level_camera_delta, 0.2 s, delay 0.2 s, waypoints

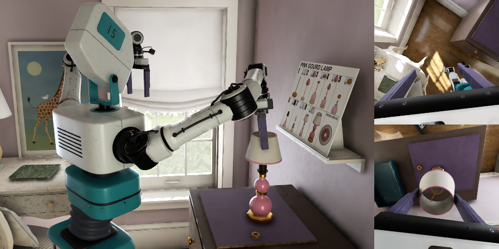R 284 368 1196, 14 99 -3, 15 0 99, 106. L -238 248 1612, 0 100 0, 70 0 -72, 128. Base. Camera 1544, 0 25 97, 100 0 0

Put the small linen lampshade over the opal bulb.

R500530500500500501494 L499500500 B500500500
